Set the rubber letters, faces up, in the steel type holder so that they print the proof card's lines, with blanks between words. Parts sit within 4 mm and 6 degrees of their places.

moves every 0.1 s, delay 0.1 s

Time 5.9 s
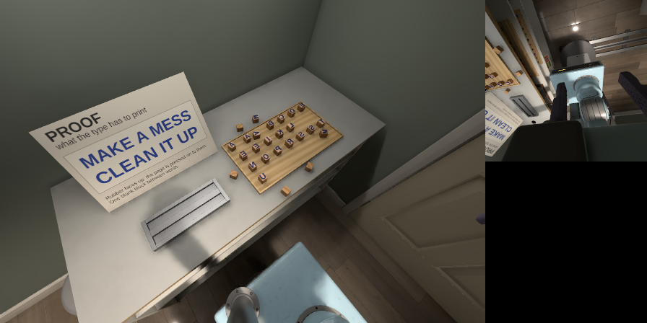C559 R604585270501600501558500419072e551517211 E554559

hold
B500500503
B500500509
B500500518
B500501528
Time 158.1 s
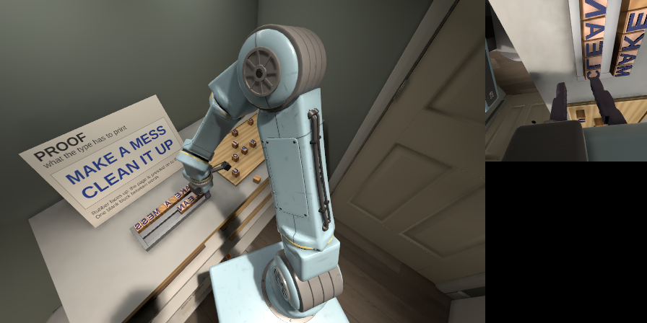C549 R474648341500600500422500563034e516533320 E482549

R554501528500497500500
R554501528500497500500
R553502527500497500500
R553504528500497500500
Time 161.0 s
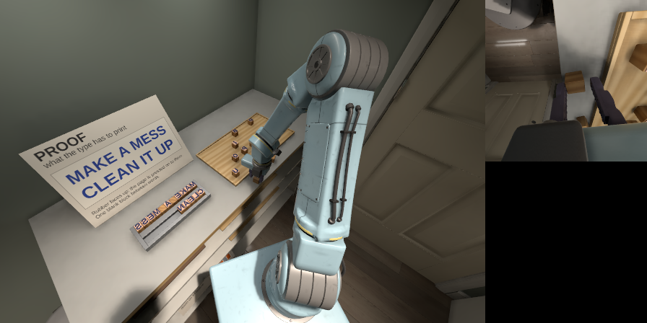C549 R520660364500600500416500554030e544538333 E482549

hold
hold
hold
hold
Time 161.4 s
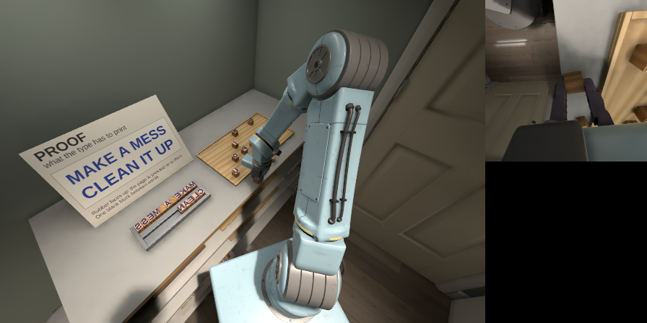C549 R520660364500600500416500554025e544538333 E482549

R500488500
R499477499
R497474498
R492477496
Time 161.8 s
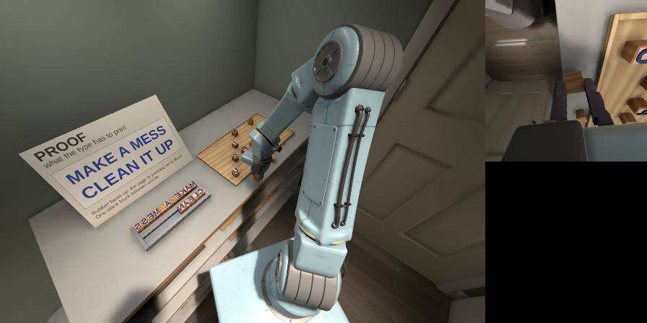C549 R520653364500600500416500554025e546535329 E482549

R482482491500501500500
R472487485500502500500
R461492479500502500500
R454495474500503500500
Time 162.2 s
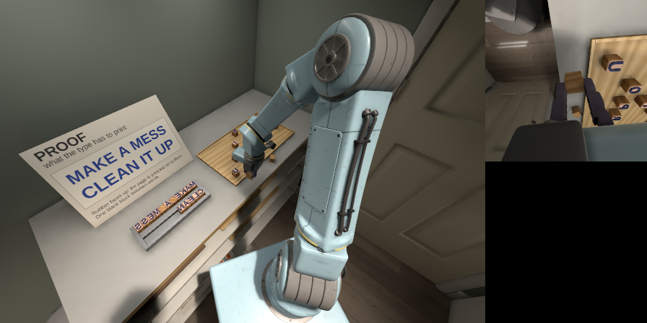C549 R508646358500600500417500555025e540530320 E482549

R451498473500503500500
R451499473500503500500
R452500474499503500500
R452500474500503500500
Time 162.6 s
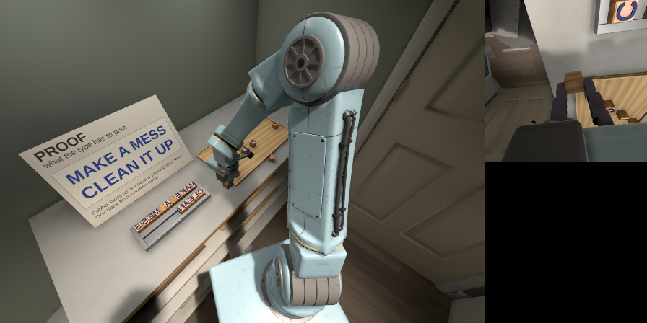C549 R486645346501600500420500559025e528530318 E482549

R451501473500503500500
R450501472500503501500
R450502473500503501500
R452503474500503500500
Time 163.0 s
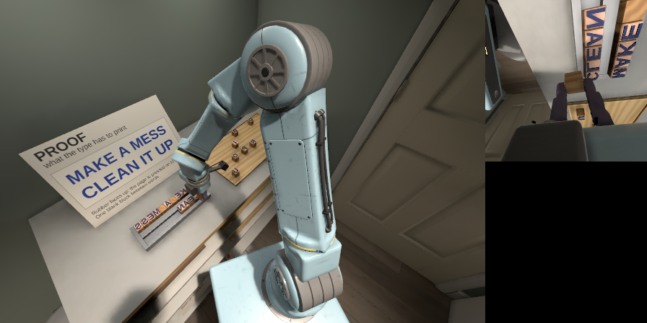C549 R465645334500600500422500563025e514532318 E482549

R457503476500503500500
R464502480500503500500
R475501486
R485501492
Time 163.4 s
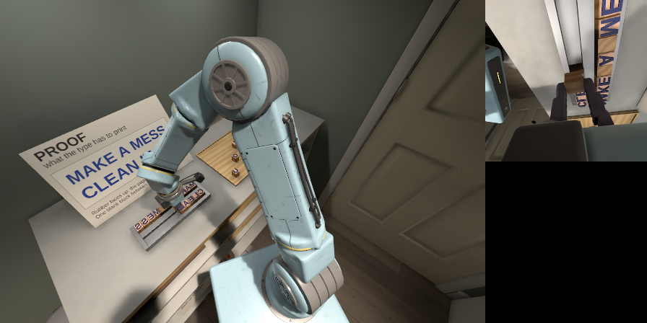C549 R449646325500600500425500566025e503535317 E482549

R493500497
R498500499
hold
hold
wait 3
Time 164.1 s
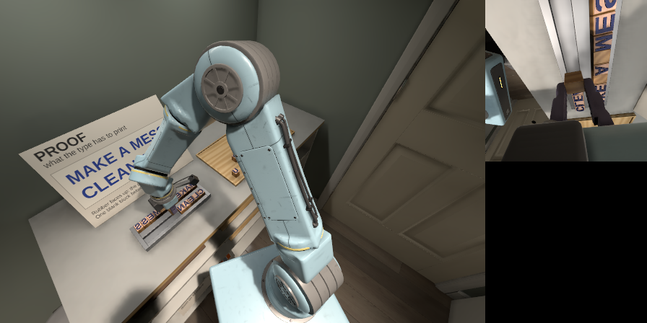C549 R447646324500600500425500566025e502536317 E482549

R501504501
R501509501
R501513501
R501514501
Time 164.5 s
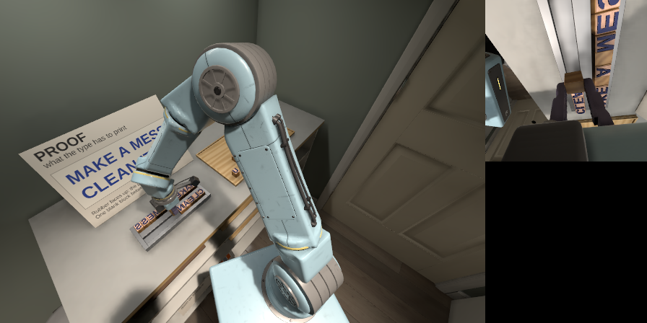C549 R447650324500600500425500566025e500537318 E482549

R500514500
R500512500
R501509501
R503508503
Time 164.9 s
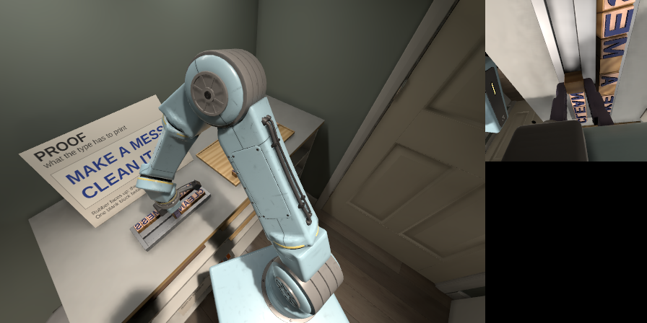C549 R448655325500600500425500566025e497540320 E482549

R501506502
R501504500
hold
hold
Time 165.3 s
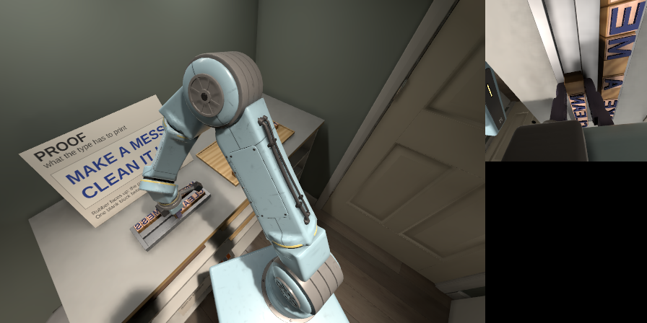C549 R448657325500600500425500566025e496541321 E482549

hold
R500500501500501500510
R500500501500501500509
hold
R500500500
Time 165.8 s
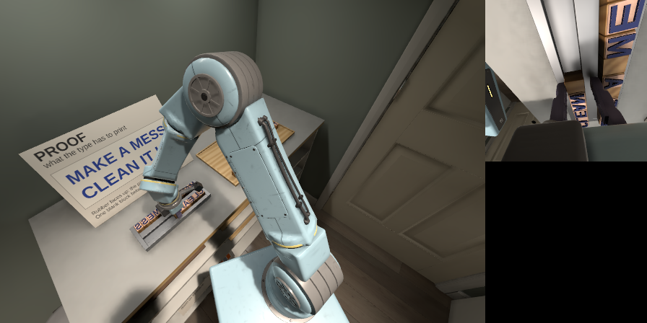C549 R448657325500600500425500567034e496541321 E482549

R500498499
R501496499
R501491499
R500486500
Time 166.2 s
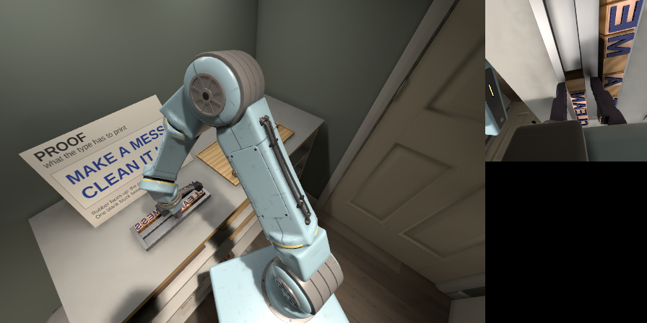C549 R448656325500600500425500567034e497540320 E482549

R501485502
R503488505
R507492513
R513495524
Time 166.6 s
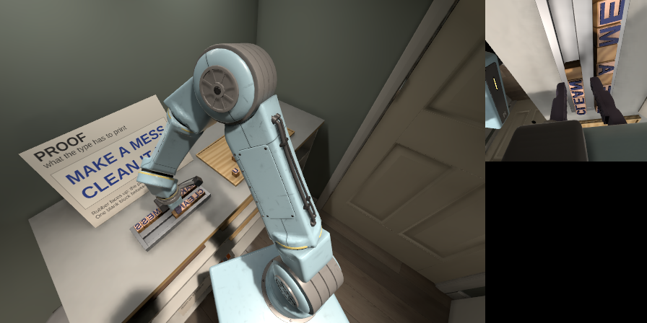C549 R450650328500600500425500567034e502537319 E482549

R520496536
R524498544
R527499549
R528500550
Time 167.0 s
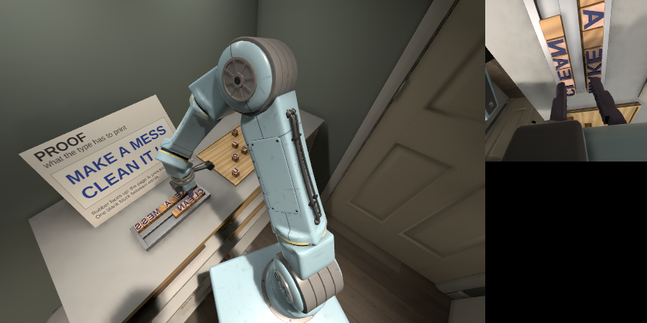C549 R460648346500600500425500567034e511538326 E482549

R529500551
R528501551
R529501551
R529500551
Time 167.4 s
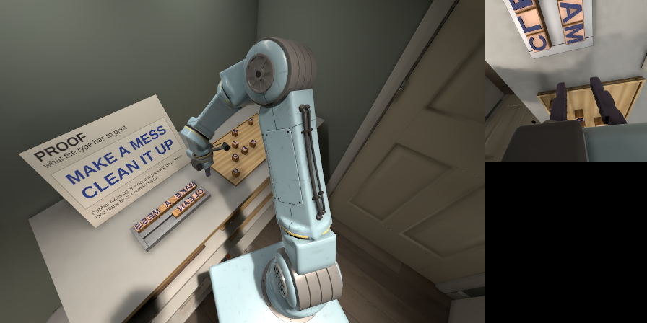C549 R473649369500600500425500567034e521541335 E482549

R528500550
R528501551
R528502550
R528502551
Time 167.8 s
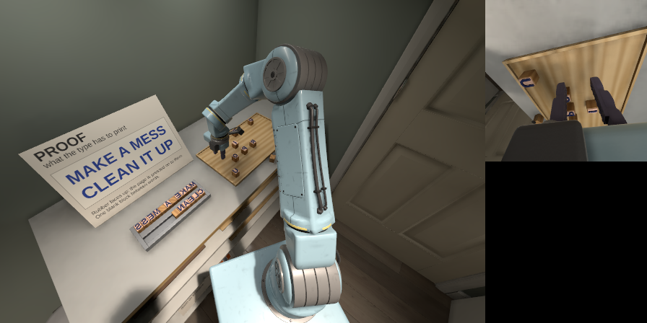C549 R484649388500600500425500567034e527546342 E482549

R527502548
R523502542
R518501532
R511501520
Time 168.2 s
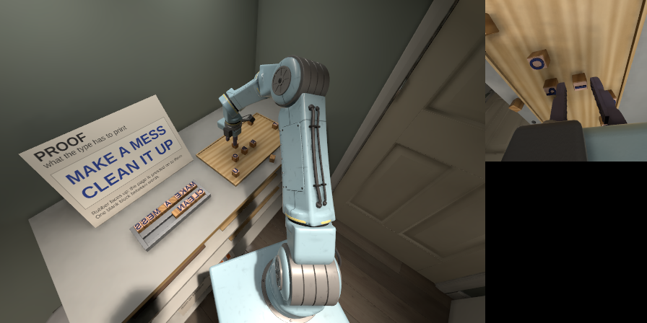C549 R495649408500600500425500567034e533554351 E482549

R506500511
hold
hold
hold
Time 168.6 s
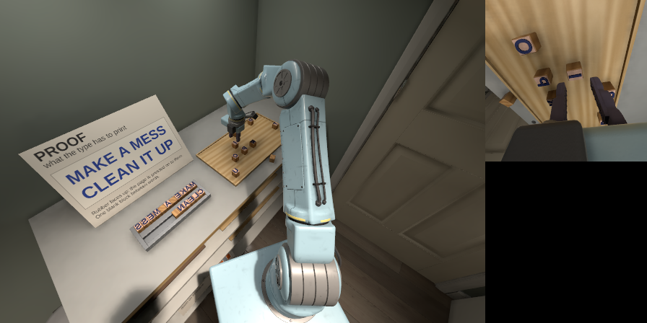C549 R497649412500600500425500567034e535557353 E482549

hold
hold
R500506500500499500500
R499513500
R499517499500499500500
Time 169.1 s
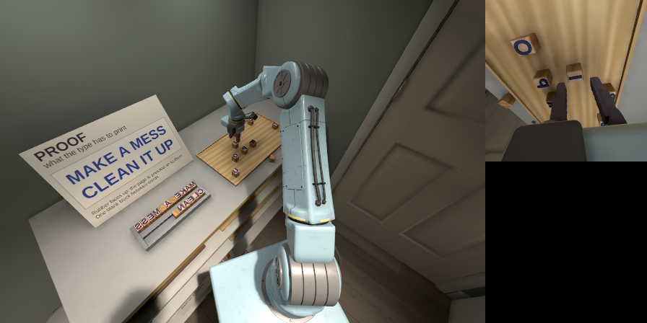C549 R497652412500600500425500566034e534558354 E482549

R500516499
R500512501
R499508502
hold
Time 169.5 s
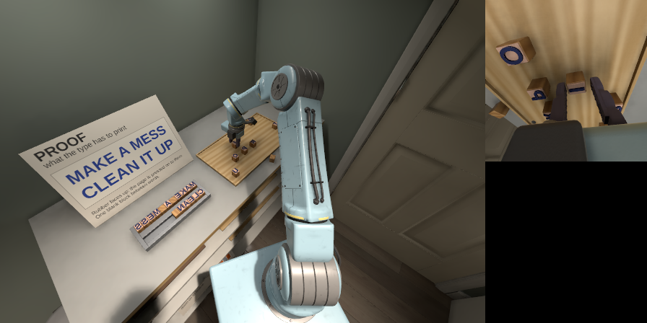C549 R497658412500600500424500565034e534561356 E482549

R499500500
R499500500500500500466
R500500500
hold
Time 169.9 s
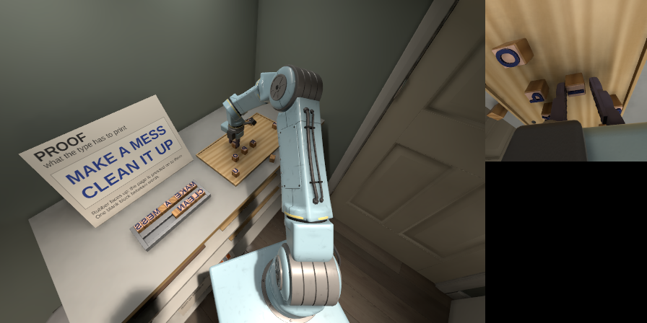C549 R496658412500600500424500565028e534561357 E482549

hold
hold
hold
R500491500
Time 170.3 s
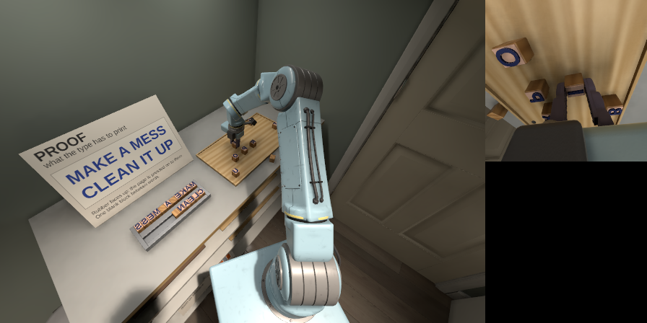C549 R496658412500600500424500565025e534561357 E482549

R499482500
R498478497
R495480492
R489483480
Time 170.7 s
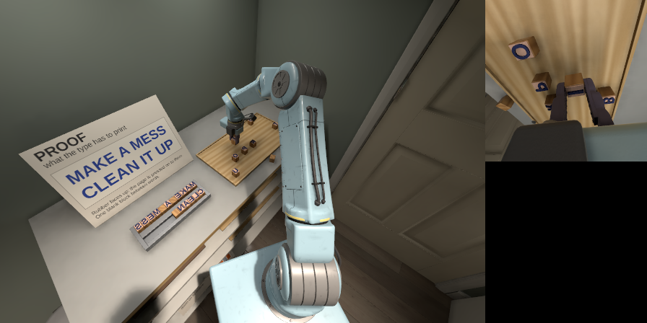C549 R495649410500600500424500566025e534556353 E482549

R482487468
R475491457
R470495450
R469498446
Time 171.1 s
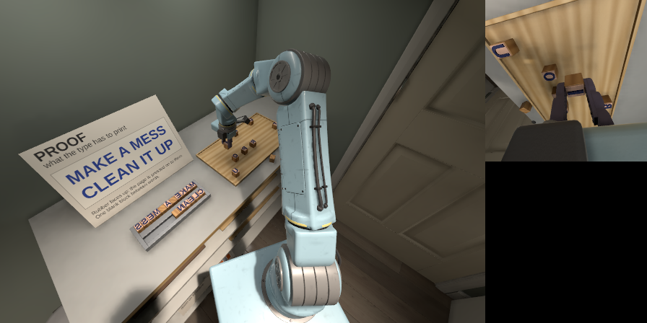C549 R485645393500600500424500565025e529547344 E482549

R469499446
R470499447
R469500447499501500500
R469500446
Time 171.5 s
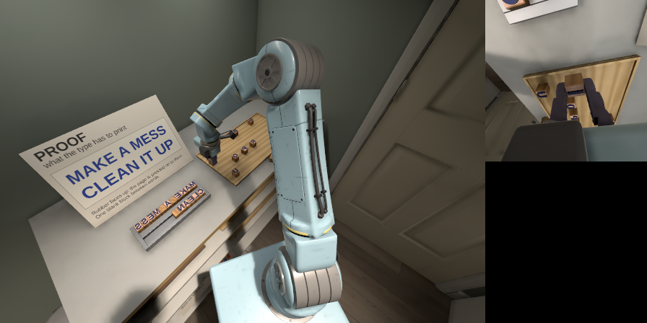C549 R473645372500600500425500566025e523541336 E482549

R470500447
R470500447
R469501448
R469501446
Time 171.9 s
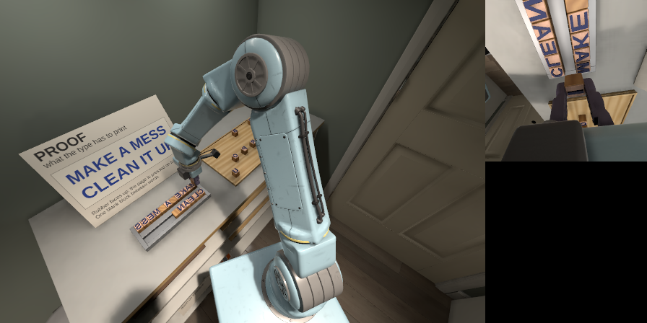C549 R460645348500600500425500566025e514537327 E482549

R470502446
R473502453
R477502462
R484501472
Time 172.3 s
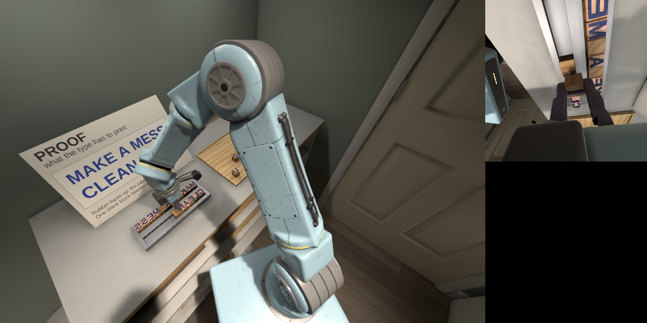C549 R446646325500600500425500566025e501536317 E482549

R491500483
R495500492
hold
hold
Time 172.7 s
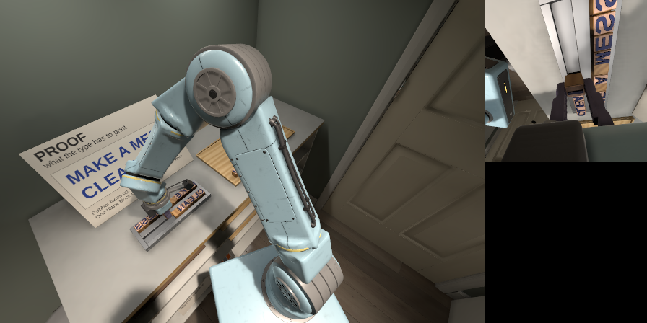C549 R443646320500600500425500566025e499536316 E482549

hold
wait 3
R501506500
R501511500
R500514500
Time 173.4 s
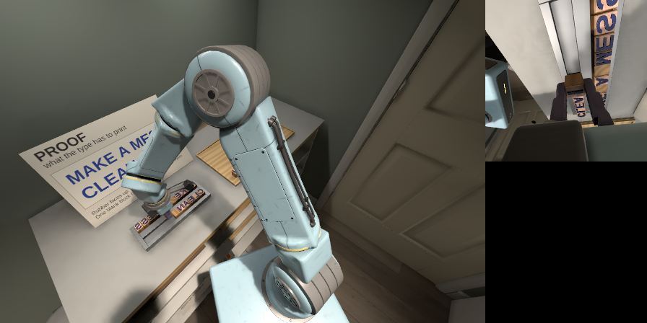C549 R444649320500600499425500566025e498537316 E482549

R500514500
R500514500501500500500
R501512500
R502510501
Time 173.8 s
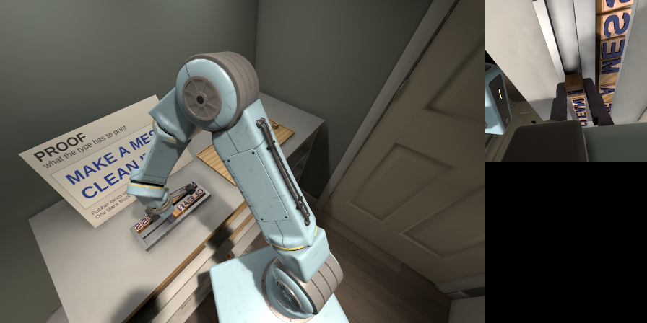C549 R444655320500600500425500566025e494540318 E482549

R502508502
R502506501
R501504501
hold
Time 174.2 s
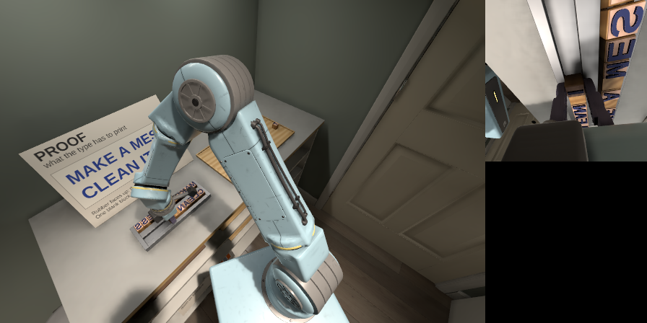C549 R444657321500600500425499566025e493541319 E482549

hold
hold
R501500500500501500510
R501500500500501500509
hold
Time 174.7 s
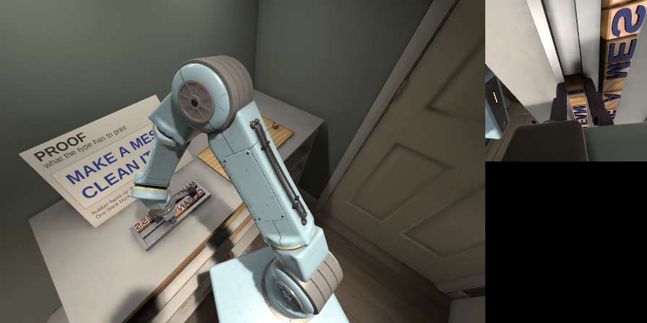C549 R444658321500600500425500566025e493541319 E482549

hold
hold
R500497500
R500493499
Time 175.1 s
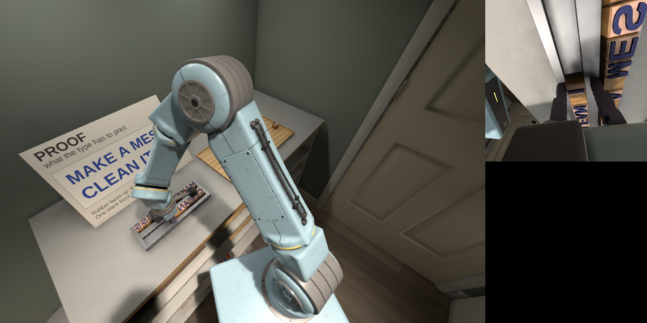C549 R444657321500600500425500567034e493541318 E482549

R501488499
R501485500
R502485504
R506489508
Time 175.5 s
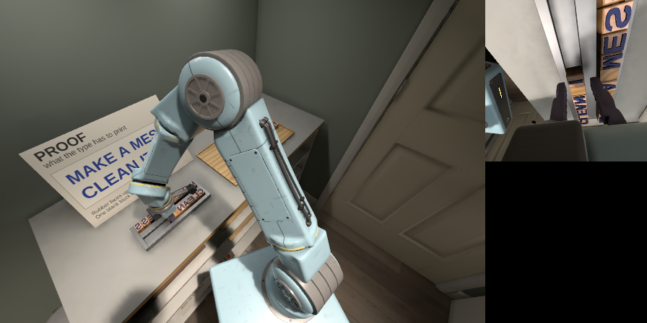C549 R445651321500600500426500567034e497538317 E482549

R514492518
R523494528
R532496539
R538498546
